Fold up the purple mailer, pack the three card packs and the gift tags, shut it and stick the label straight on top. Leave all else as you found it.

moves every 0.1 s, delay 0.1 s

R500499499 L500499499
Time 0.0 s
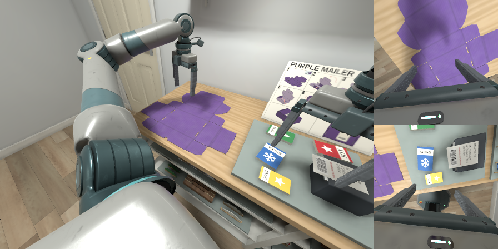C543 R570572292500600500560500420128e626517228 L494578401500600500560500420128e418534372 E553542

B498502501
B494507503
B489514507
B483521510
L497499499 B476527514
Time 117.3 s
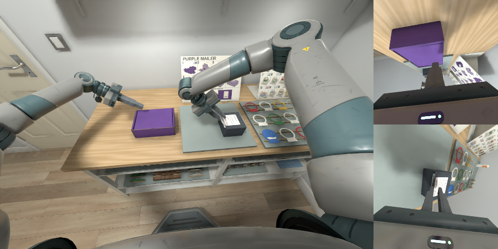C549 R545621364571571507570429508014e570531343 L436617382580560507491500600000e357569296 E494549

R501500499500500500486
hold
hold
hold
hold
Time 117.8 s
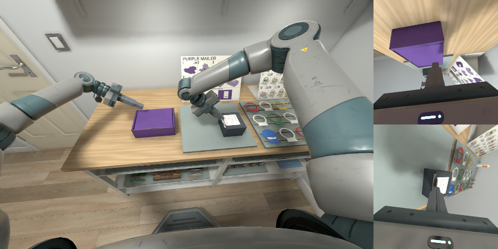C549 R545621364571571507570429508000e570531343 L436617382580560507491500600000e357569296 E494549

hold
R501494500
R501485499
R501460500e501469492
R499439500500498501500e500447485
R488439500499489505500e502444482
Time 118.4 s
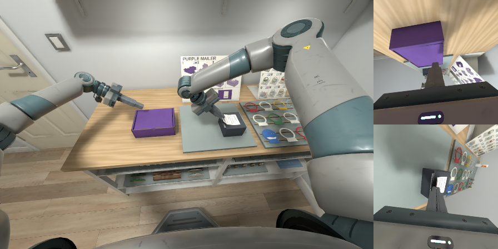C550 R545615364571570507570429508000e570524341 L436617382579560507491500600000e356569296 E494549

R474455500497479509500e504457485
R451476502495469514500e499476491
R430488506494462516500e491489497
R418494507494458515500e483496500
R415496507494455511500e478500502
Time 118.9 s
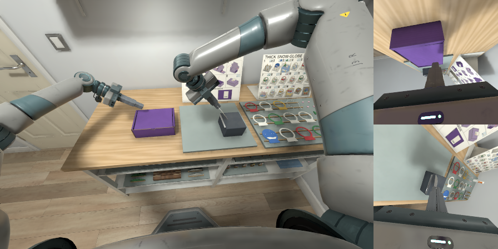C549 R529600366554581524573441535000e569511337 L436616382580560507491500600000e356570296 E494549

R417498506495454508500e475505504
R419499506498454504500e474512507
R421501506503455500500e466511506
R422504506510456497500
R420507507515458496500
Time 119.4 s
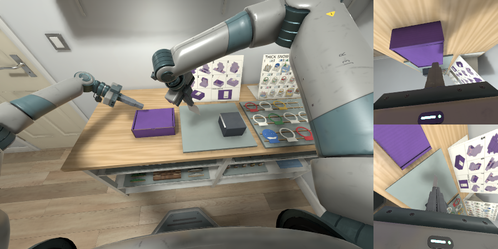C549 R497600369526585546542447574000e557513339 L436616382579560507491500600000e357569296 E494549

R417510507518461496500
R413514508519465497500e440516499
R415521506519469498500 L503499499
R436536495516477499500 L511502499
R462549483512484500500 L521506500
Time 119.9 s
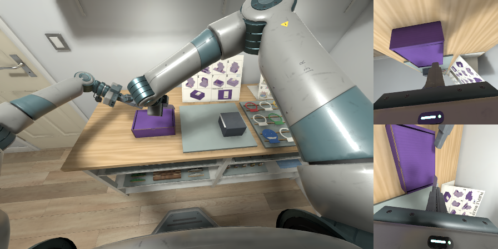C549 R464605372501570571501429570000e535519338 L437616382579560507491500600000e357569296 E494549

R486551478 L536511501
R498545479e482534504 L546514502
R501533485e487524502 L545513502
R501523490 L537510501
R501513493 L523506500
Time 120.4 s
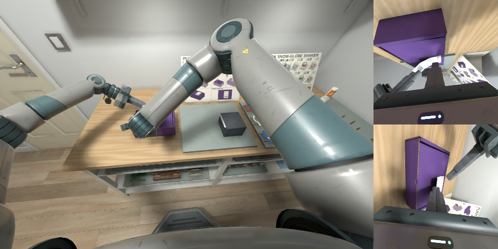C549 R457623365494564576494423564000e526532339 L450621383579560507491500600000e362573301 E494549

hold
hold
hold
R501500499
hold
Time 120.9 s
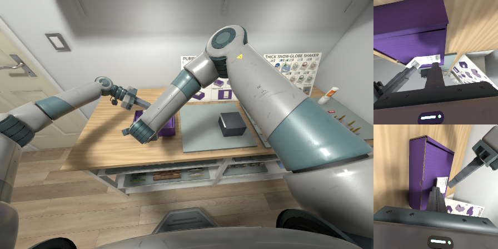C549 R457625364494564577494423564000e526533340 L454622383579560507491500600000e363573302 E494549

L505502500
L511508500
L514513500
L511515500
R501498499 L506512500
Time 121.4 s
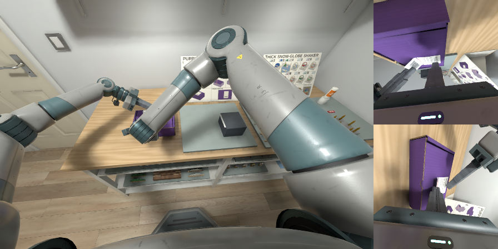C549 R457625364494564576494423564000e526533340 L457625383580560507491500600000e365575303 E494549

R501496499
R501495499500500500513 L501506498
hold
hold
hold
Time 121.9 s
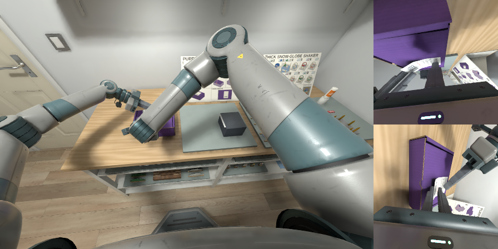C549 R457624364493564576495423564013e526533340 L458626384580559507491500600000e365576304 E494549

R502494494
R503484484
R503469478 L501506495e501500501
R502451480 L501506489e497498498
R502451488 L502506483
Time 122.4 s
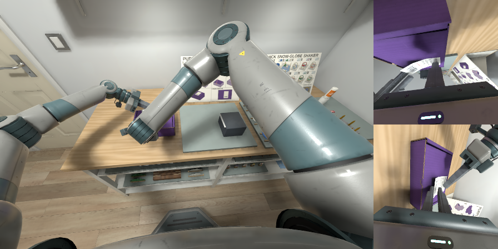C549 R458621361493564576494423564013e526530339 L458626384580559507491500600000e365576303 E494549

R501464495 L502506478
L503506475
L502506473
L503507472
L503507471
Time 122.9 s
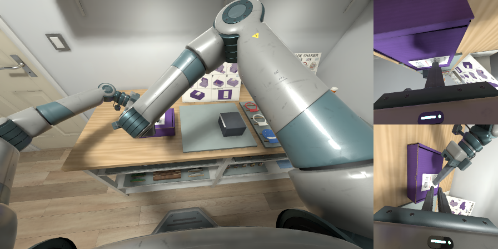C549 R458608358493564576494424564013e528521338 L459626377580559508491499600000e361575300 E494549

L503508471
L503507472
L503506473
L503506473
L502506478
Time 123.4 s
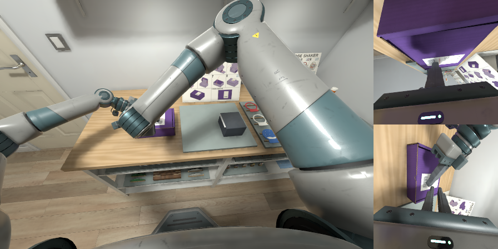C549 R458608358494564576495423564013e528521338 L459627367580559508491499600000e356575294 E494549

Le496499495
L501505492
hold
hold
hold
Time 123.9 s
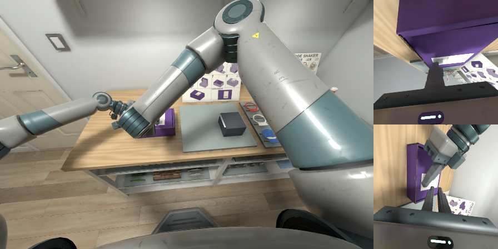C549 R458608358494564576495423564013e528521338 L460627362580559507491500600000e353574291 E494549

R509496499 L497494497
R518493498500500500511 L492481497
R529488498 L481467498
R536486497500500500516e531485502 L469456498500500500527
R540484497e535483501 L452457497e482479477
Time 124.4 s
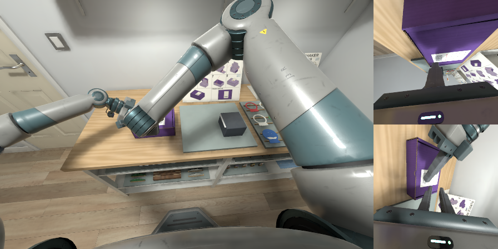C549 R465606358493564576495423564040e535518338 L455620361580560507491500600000e351570288 E494549

R539485497500500500524e535484501 L441463497500501500540e480481474
R534487498e531487500 L440473498500501500537
R528490498 L448484499
R519493499 L466492499
hold
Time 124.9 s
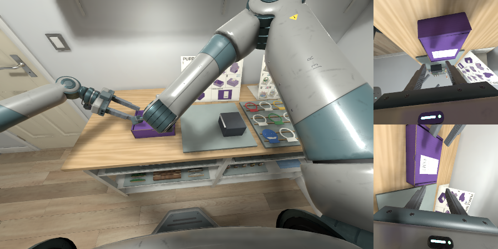C549 R477601357493564576495423564064e546512338 L434610361580560507491500600064e344565279 E494549

hold
hold
hold
hold
hold
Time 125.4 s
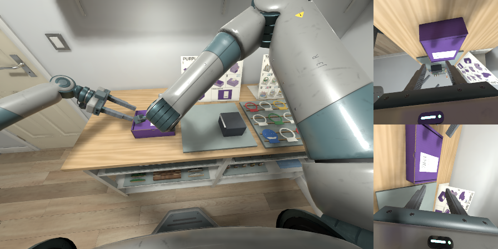C549 R478601357493564576495424564064e547512338 L432609361580560506492500600064e344565279 E494549

L501499499
hold
hold
hold
hold
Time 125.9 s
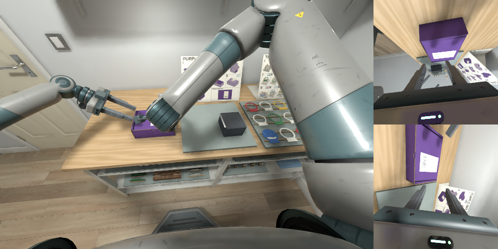C549 R478601357494564576495424564064e547512338 L432609361580560506492500600064e344565279 E494549

done
